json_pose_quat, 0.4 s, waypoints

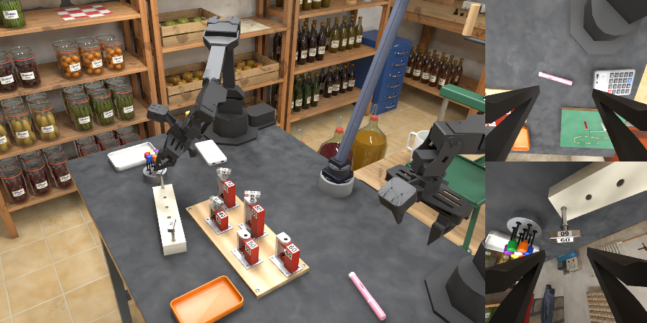R 441 -261 125, 48 -43 -77, 68 73 1, 52. L 210 356 211, 0 0 -100, 6 100 0, 66. Camera 807 614 733, -50 -67 -55, -81 59 1
{"right": {"position": [0.441, -0.261, 0.125], "rotation": [0.320, 0.343, 0.874, -0.121], "gripper": 0.052}, "left": {"position": [0.210, 0.356, 0.211], "rotation": [0.002, -0.031, -1.000, 0.002], "gripper": 0.066}}

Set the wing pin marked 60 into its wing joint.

{"right": {"position": [0.444, -0.262, 0.096], "rotation": [0.322, 0.338, 0.876, -0.121]}, "left": {"rotation": [0.002, -0.030, -1.000, 0.002]}}
